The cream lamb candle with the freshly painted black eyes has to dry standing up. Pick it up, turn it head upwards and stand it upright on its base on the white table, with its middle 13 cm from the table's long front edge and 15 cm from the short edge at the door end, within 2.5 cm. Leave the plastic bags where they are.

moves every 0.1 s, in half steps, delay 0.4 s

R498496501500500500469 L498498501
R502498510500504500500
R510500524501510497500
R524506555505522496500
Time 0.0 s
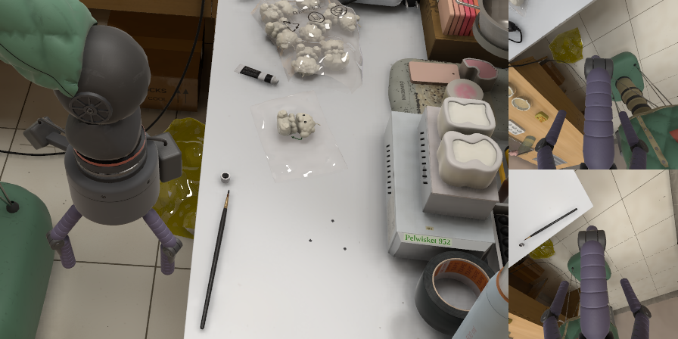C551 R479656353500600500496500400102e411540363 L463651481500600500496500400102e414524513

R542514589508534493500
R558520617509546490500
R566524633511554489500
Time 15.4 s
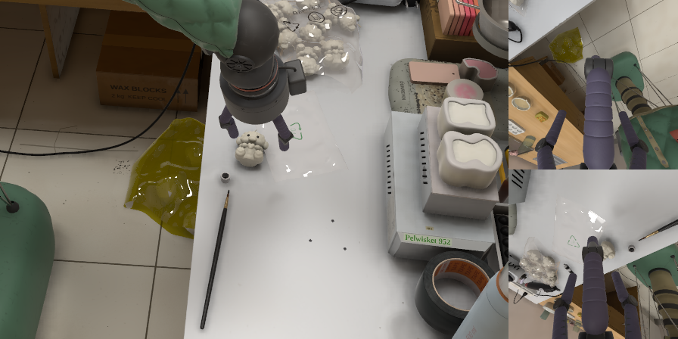C551 R518681421512594532475534409071e439573392 L463651481500600500496500400102e415524513

R497520508447500502500
hold
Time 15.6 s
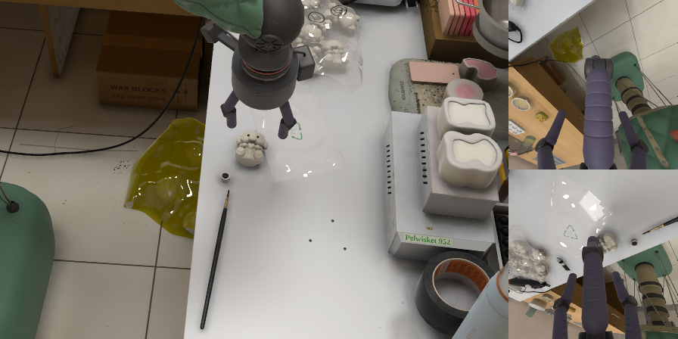C551 R517681426502597526481526405071e441578399 L463651481500600500496500400102e414524513

R497502497
hold
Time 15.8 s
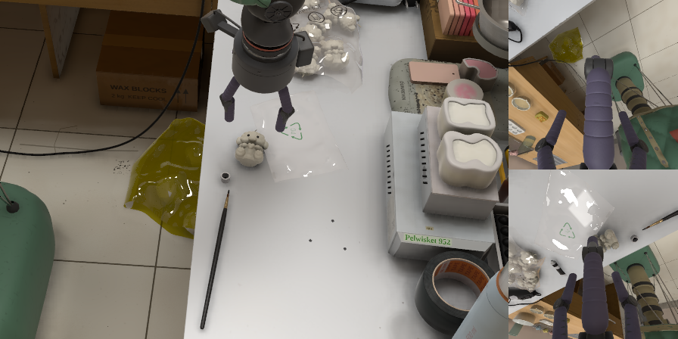C551 R517683429499599512483511402071e442580406 L463651481500600500496500400102e414524513

R497496497497500499500
hold
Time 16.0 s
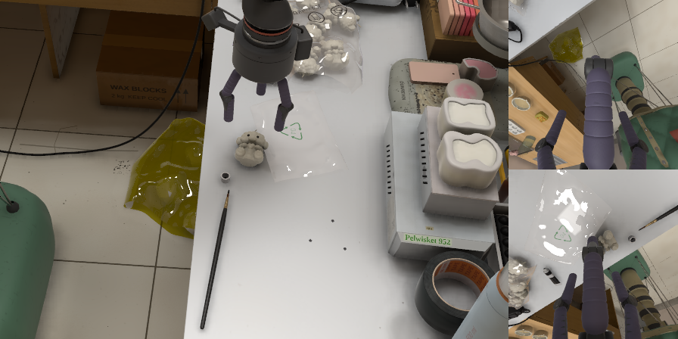C551 R517686430498600497483496402071e442584413 L463651481500600500496500400102e414524513

R498496501
hold
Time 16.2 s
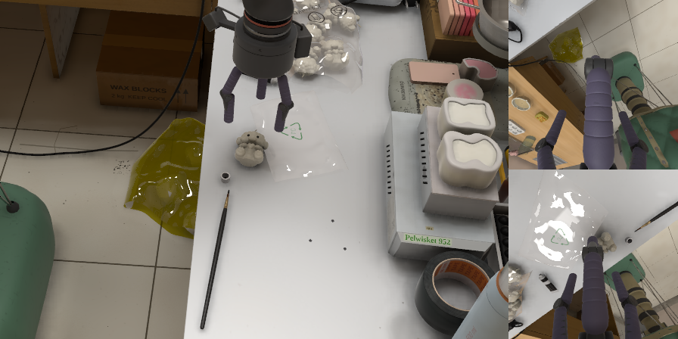C551 R517686430498599489483489402071e442585416 L463651481500600500496500400102e414524513

hold
R497510497
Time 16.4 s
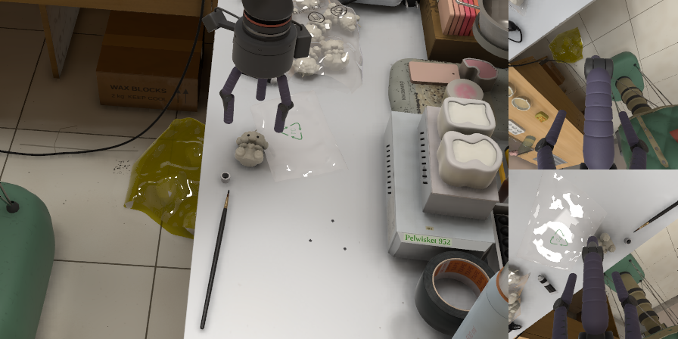C551 R516686430498599488483488402071e442585416 L463651481500600500496500400102e414524513

R496524495
R493542492501500502500
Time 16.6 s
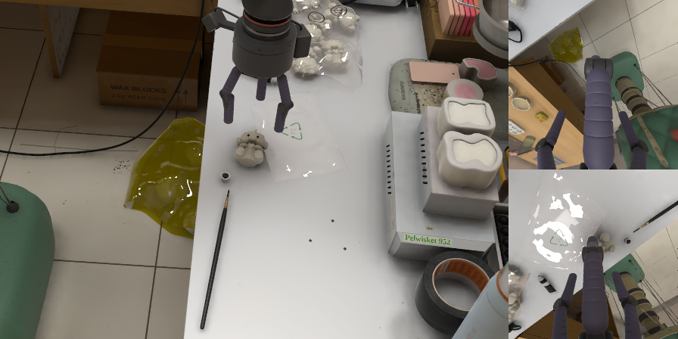C551 R517686430498599488483488402071e442585416 L463651481500600500496500400102e414524513

R493552492
R494550491
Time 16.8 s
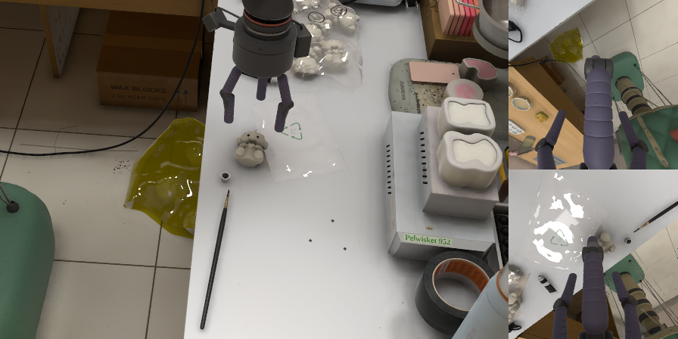C551 R517686430498599488483488402071e442586416 L463651481500600500496500400102e414524513

R495544493
R496532495
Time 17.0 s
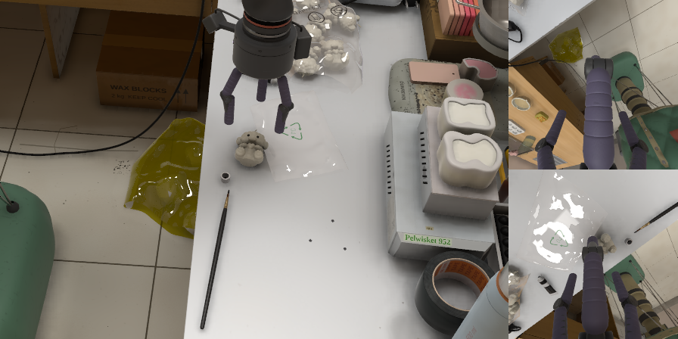C551 R517687430498599488483488402071e442587416 L463651481500600500496500400102e414524513

R496520495
R497510497
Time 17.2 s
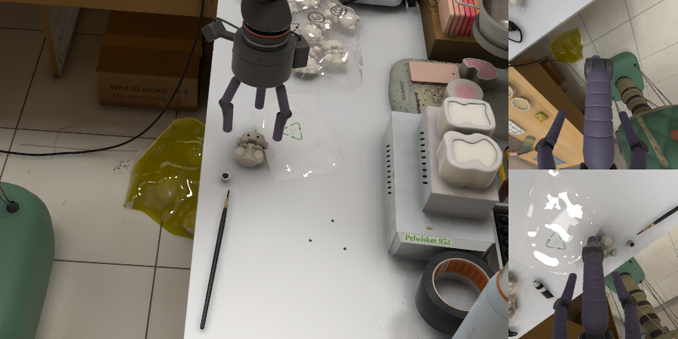C551 R516692430498599488483488402071e442591416 L463651481500600500496500400102e415524513

hold
hold
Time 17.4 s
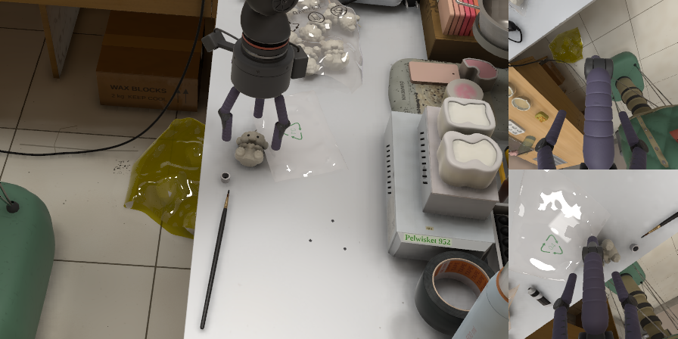C551 R516696429497599488483488402071e442595417 L463651481500600500496500400102e415524513

R497496499499500498470
hold
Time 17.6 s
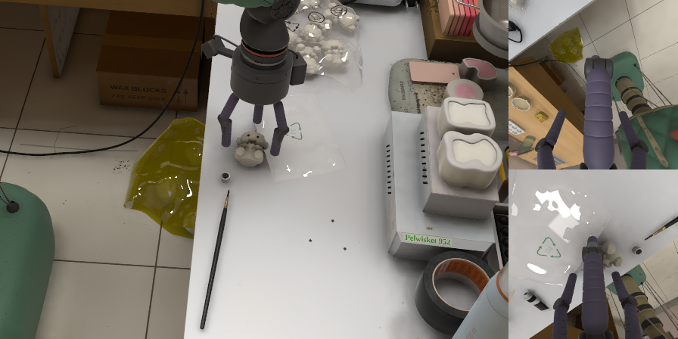C551 R516698429497599488483488402071e442597417 L463651481500600500496500400102e414524513

hold
hold
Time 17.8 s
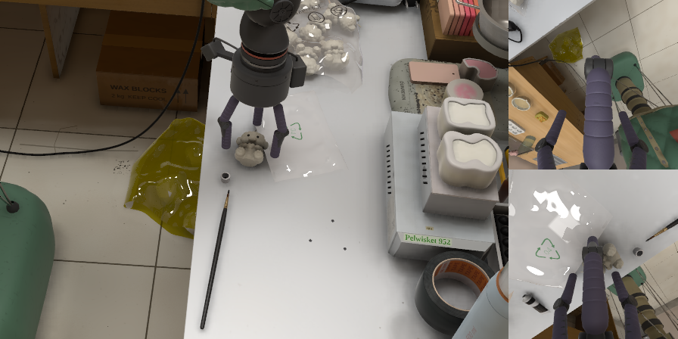C551 R516699429497599488483488402071e442598417 L463651481500600500496500400102e414524513

R496496500
hold
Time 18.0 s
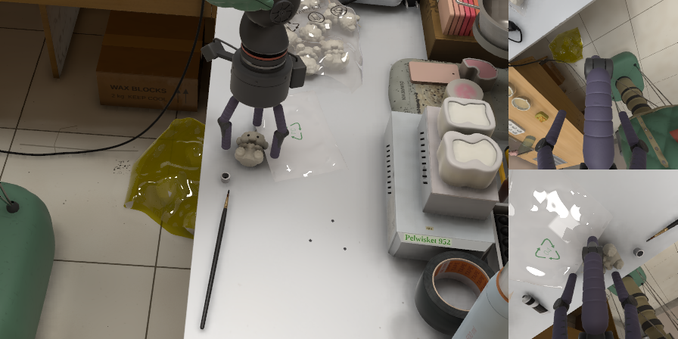C551 R516699429497599488483488402071e442598417 L463651481500600500496500400102e414524513

hold
hold
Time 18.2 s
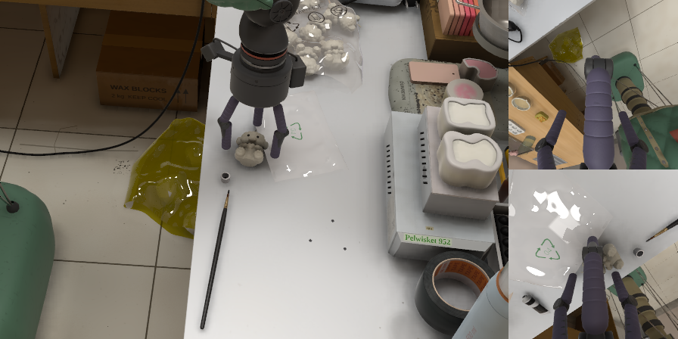C551 R516699429498599488483488402071e442597417 L463651481500600500496500400102e414524513

R497496499500500500494
hold
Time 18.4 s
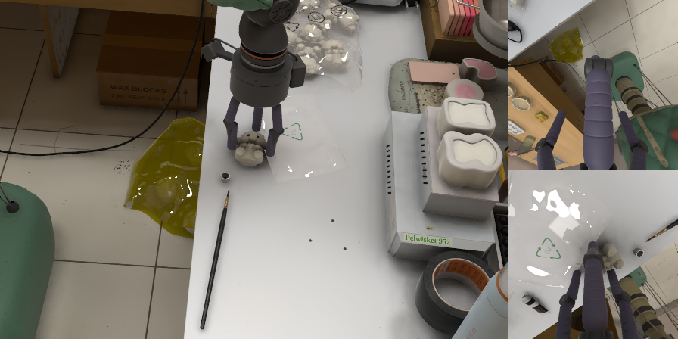C551 R516699429498599488483488402047e442597417 L463651481500600500496500400102e415524513

hold
hold
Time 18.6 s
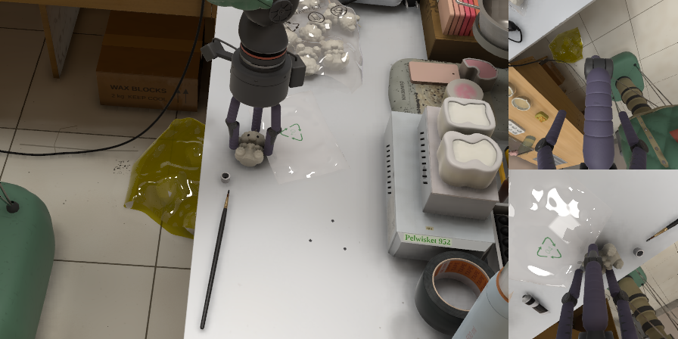C551 R516699429498599488483488402046e442597417 L463651481500600500496500400102e415524513

hold
hold
R497480497504500499500
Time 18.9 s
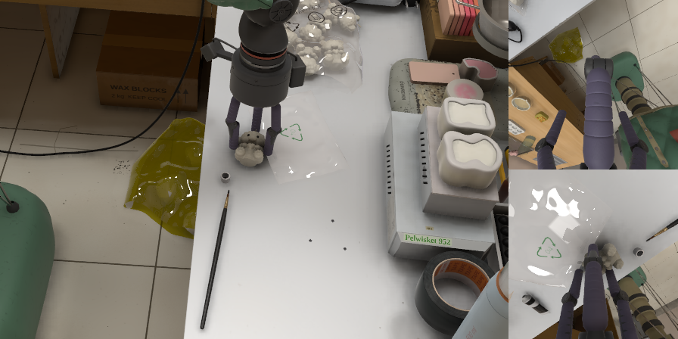C551 R516699429498599488483488402046e442597417 L463651481500600500496500400102e415524513

R498464494507502497500
R499454487515508490500
R501452480526514483500
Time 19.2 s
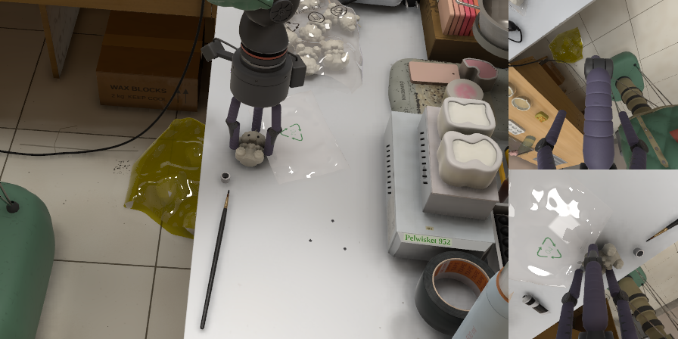C551 R516699429498599488483488402046e442597417 L463651481500600500496500400102e415524513

R504456466542524470500
R507458452555532459500
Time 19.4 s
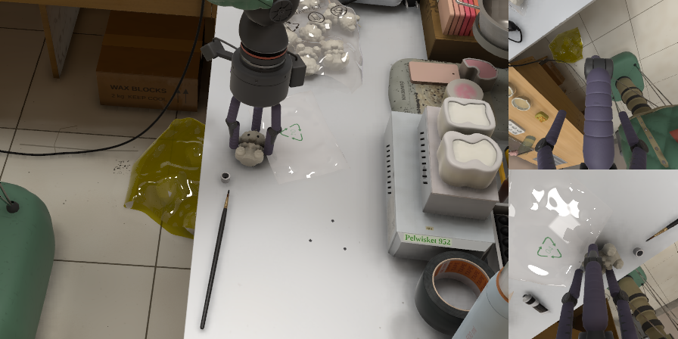C551 R516698429498599489483489402046e442597417 L463651481500600500496500400102e414524513

R510460438557540449500
R509462432552546447500
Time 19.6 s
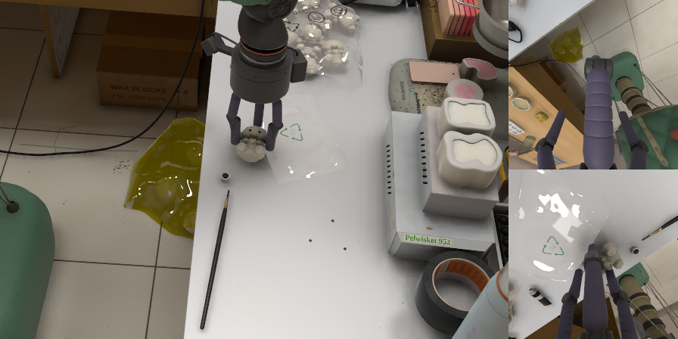C551 R517695428501600493481493402046e442591414 L463651481500600500496500400102e414524513

R511466426539552448500
R513472426527556450500
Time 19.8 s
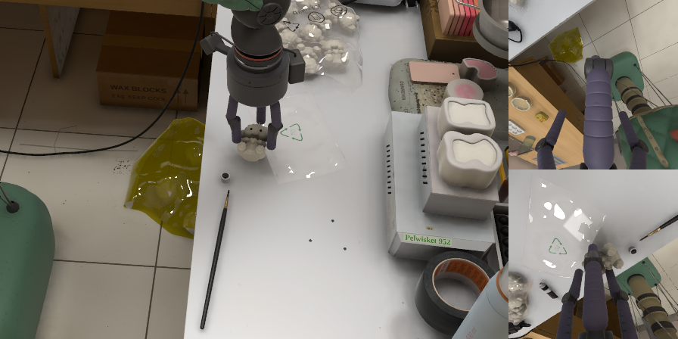C551 R517692426508600503475505403046e442583408 L463651481500600500496500400102e415524513

R513478426518560454500
R512482428516562455500
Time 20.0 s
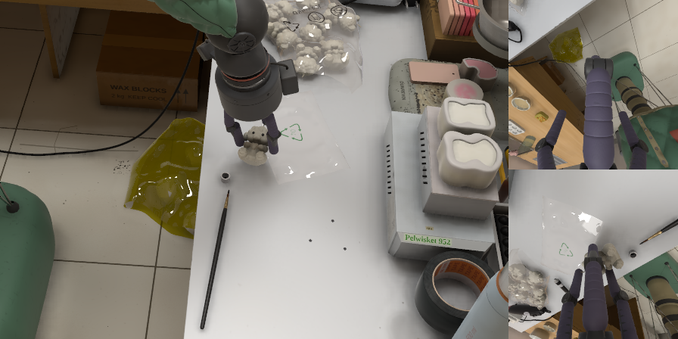C551 R518689421523596517467524409046e440574398 L463651481500600500496500400102e415524513

R512486428516564455500
R512490428518564454500
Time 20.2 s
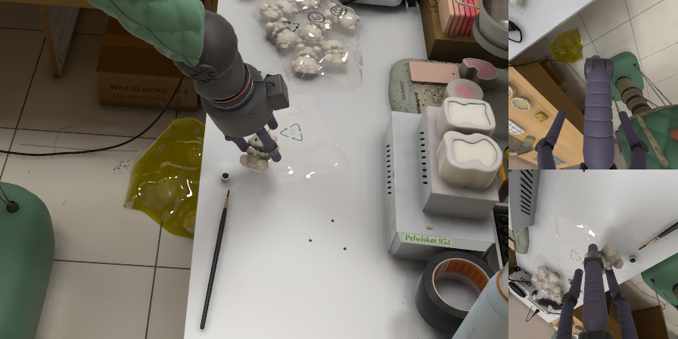C551 R519687416538589523459539418046e438569389 L463651481500600500496500400102e415524513

R511494431521564451500
R511496431525564449500
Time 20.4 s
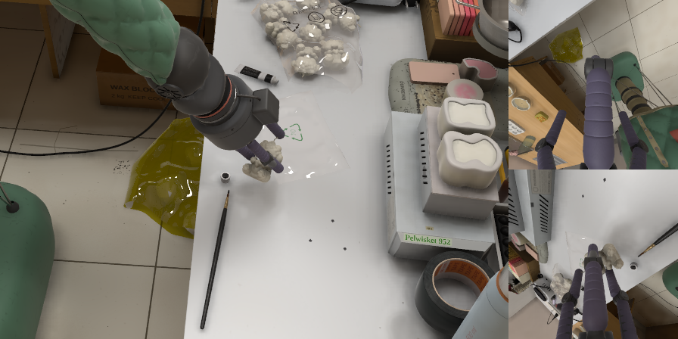C551 R520685410553583520452548427046e436566384 L463651481500600500496500400102e415524513

R512498433528560446500
R512500433529558443500
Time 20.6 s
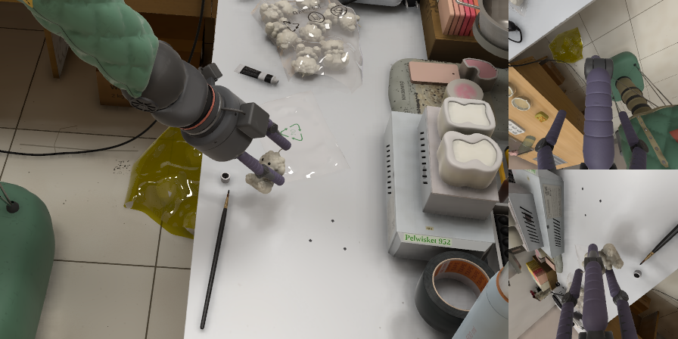C551 R521685405565575514446558438046e435566381 L463651481500600500496500400102e415524513

R510504434532556440500
R508506434532554440500
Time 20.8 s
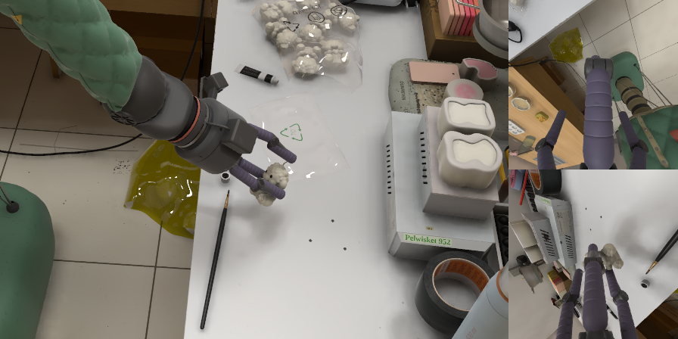C551 R523685399575565505445568451046e434568380 L463651481500600500496500400102e415524513

R505512438531548442500
R505514444529540448500
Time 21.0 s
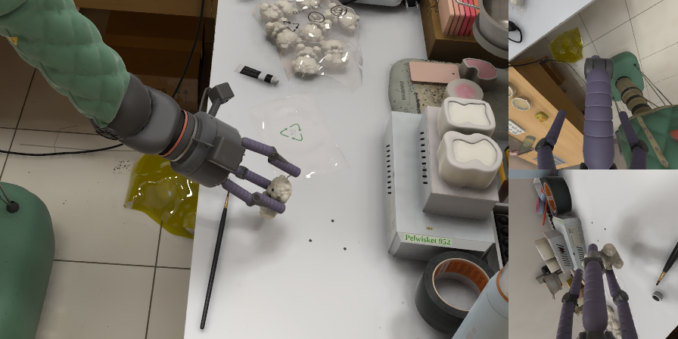C551 R524685394584554497448578466046e435573379 L463651481500600500496500400102e415524513

R504518455522530459500
R503522469516520470500
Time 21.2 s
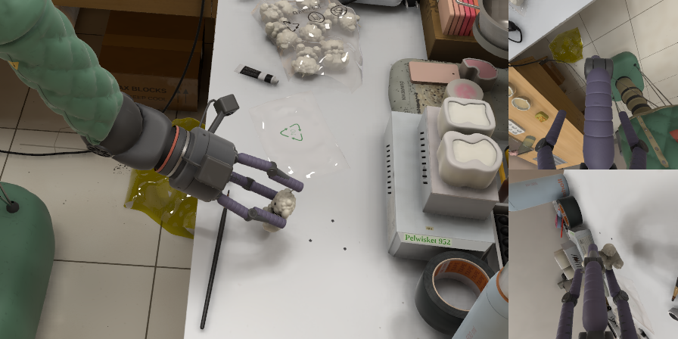C551 R525685389590541487457588480046e435579378 L463651481500600500496500400102e415524513

R500522483510512481500
R499520492
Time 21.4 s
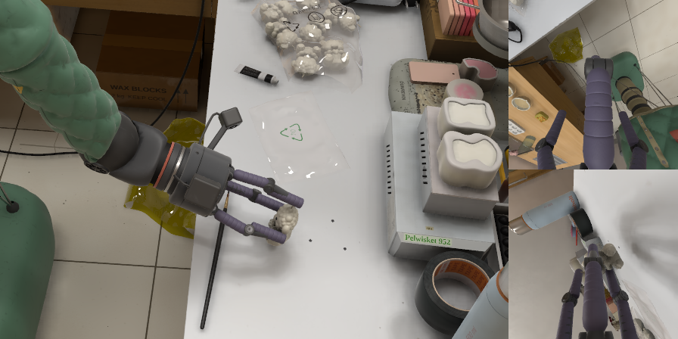C551 R526687384593528478469595493046e436588379 L463651481500600500496500400102e415524513

R499516496
R497512499
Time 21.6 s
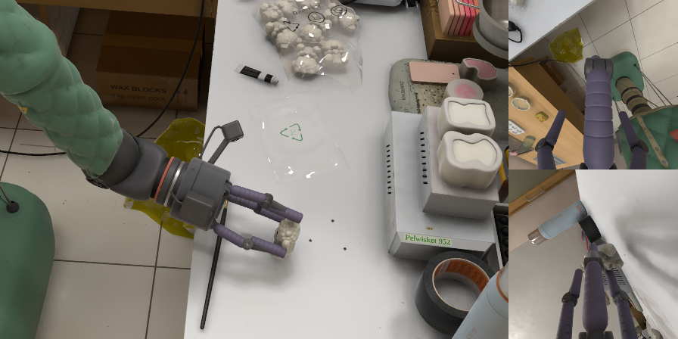C551 R526688380594519472480598501046e436595379 L463651481500600500496500400102e415524513

R498508501
R498502501
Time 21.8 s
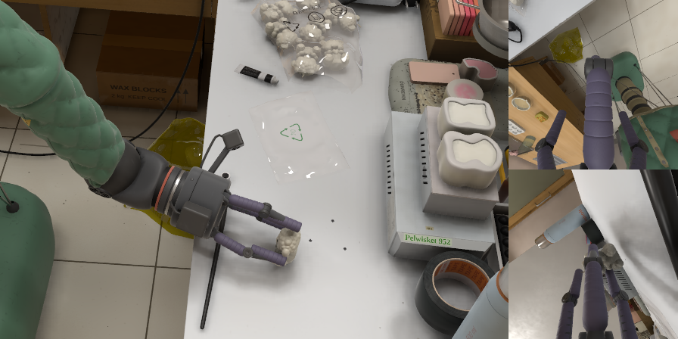C551 R526691379594515470485599504046e436601380 L463651481500600500496500400102e415524513

hold
hold
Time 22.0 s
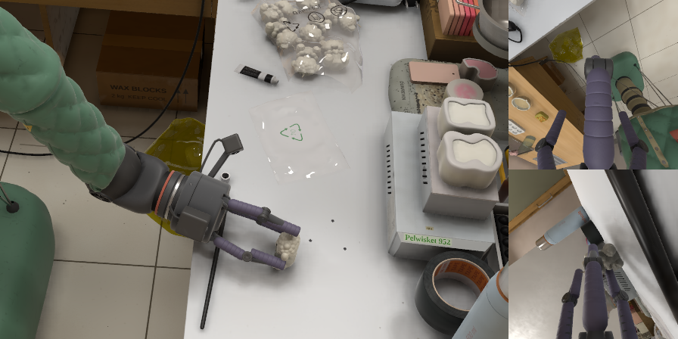C551 R526692378594515469486599504046e436603381 L463651481500600500496500400102e415524513

hold
R498502501
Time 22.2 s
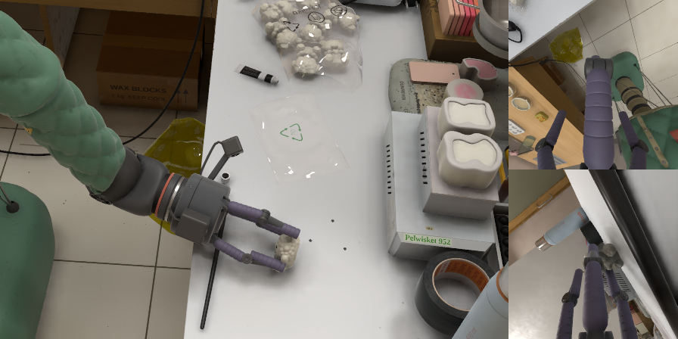C551 R526693378594514469486599504046e435604381 L463651481500600500496500400102e415524513

R498504501500500500522
hold
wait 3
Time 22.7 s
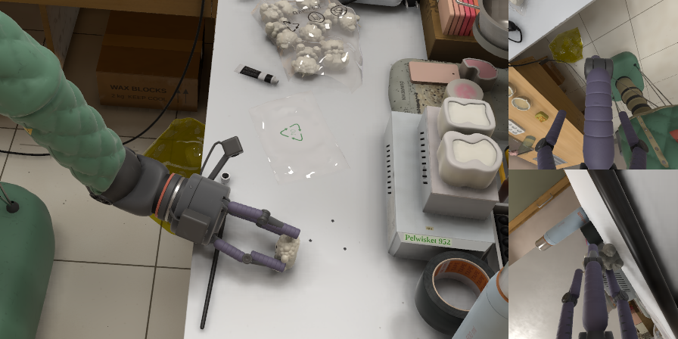C551 R526693378594514469487599504046e435605381 L463651481500600500496500400102e415524513

hold
R496492501
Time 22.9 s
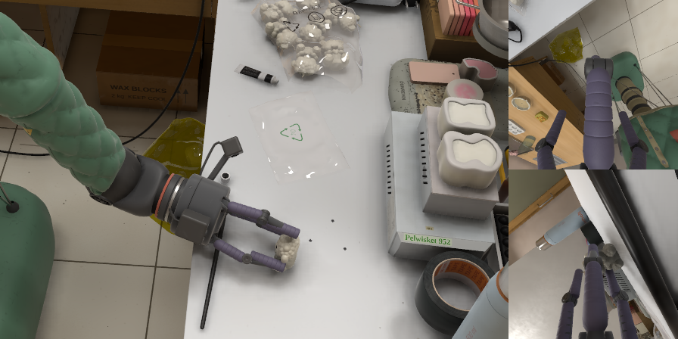C551 R526693378594514469487599504046e435605381 L463651481500600500496500400102e415524513

R485490506
R471484509
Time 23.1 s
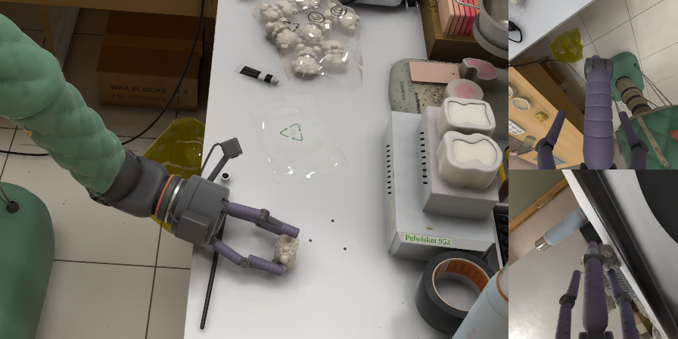C551 R526694379594514469486599504061e435606381 L463651481500600500496500400102e415524513

R447474517
R426464525
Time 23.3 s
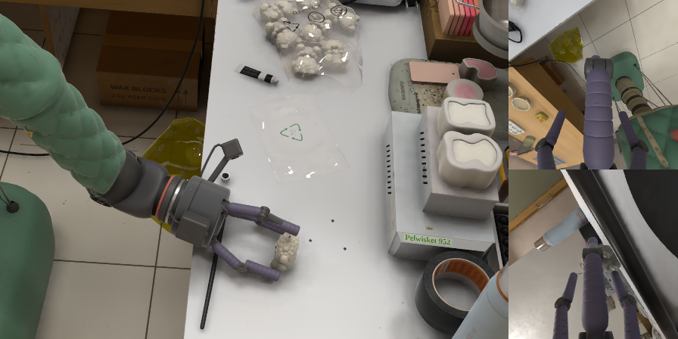C551 R526694378594514469486599504068e435606381 L463651481500600500496500400102e415524513

R412448529
R409436530
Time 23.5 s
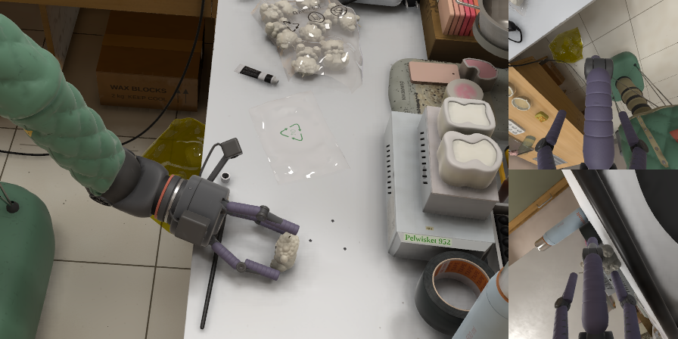C551 R526694379594514469486599504068e435605381 L463651481500600500496500400102e415524513

R420430526
R437432519
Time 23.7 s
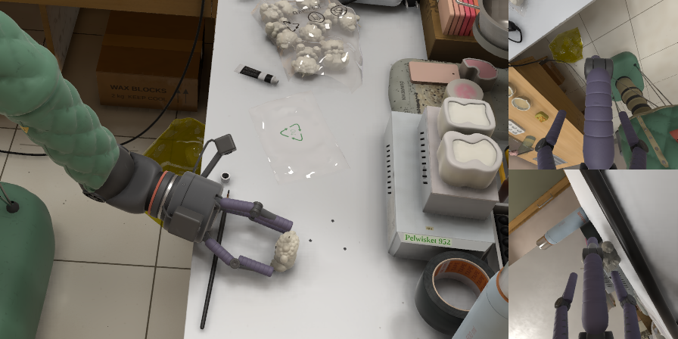C551 R523692380594514469486599504068e435603380 L463651481500600500496500400102e415524513

R460450512
hold
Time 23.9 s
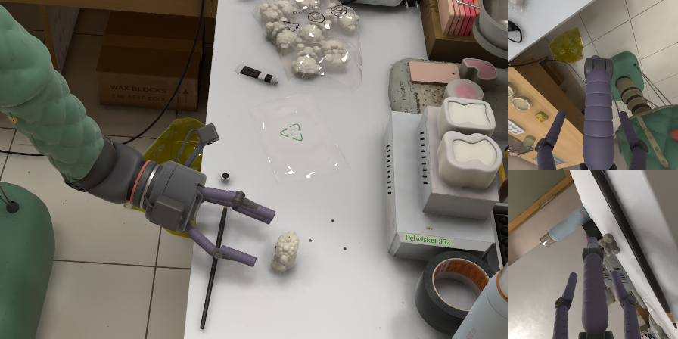C551 R516689382594515469486599505068e435599379 L463651481500600500496500400102e415524513

R491486504
hold
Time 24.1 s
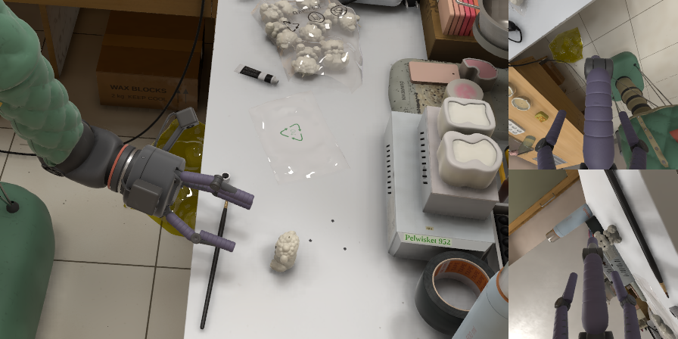C551 R509684384594515469486599505068e435593379 L463651481500600500496500400102e415524513

hold
hold
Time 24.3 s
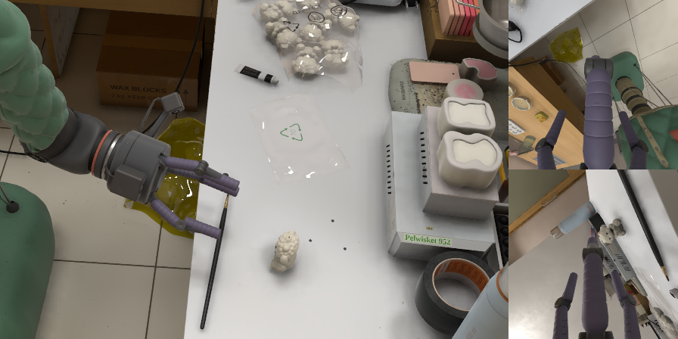C551 R505680385594515469486599505068e434588378 L463651481500600500496500400102e415524513

hold
hold
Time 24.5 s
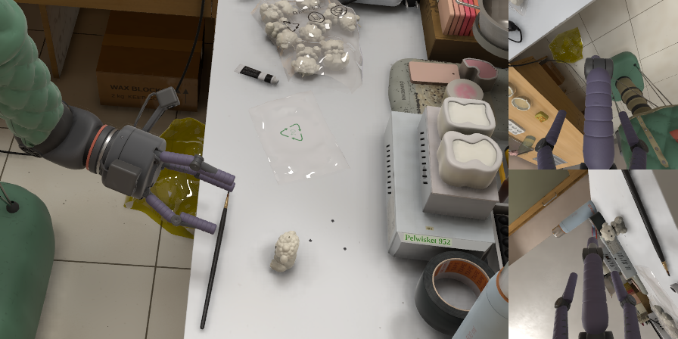C551 R505679386594514469486599504068e434587378 L463651481500600500496500400102e415524513

R499496503
hold
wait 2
